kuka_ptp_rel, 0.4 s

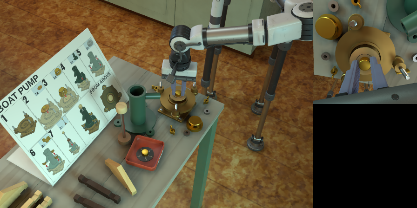R joints -30 99 100 114 86 78 -91, 651 -190 846, 1 1 -100, 16 -99 -1, 20. Torso joints 615. Camera 1557 1 1787, -65 -19 -74, -29 96 0

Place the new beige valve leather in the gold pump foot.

PTP_REL {A1 0.19, A2 -0.58, A3 0.90, A4 -0.08, A5 0.88, A6 -0.59, A7 -0.17}
GRIP(0.3)
